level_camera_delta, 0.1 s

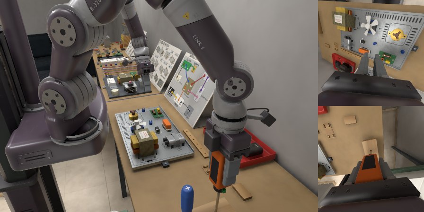R 136 374 398, -1 100 0, 35 0 -94, 46. L -67 404 981, 13 91 -40, -29 42 86, 19. Base. Camera 568, -1 45 89, 100 3 0

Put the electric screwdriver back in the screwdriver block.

R499521500500500500490 L499500500500500500500 B500500500
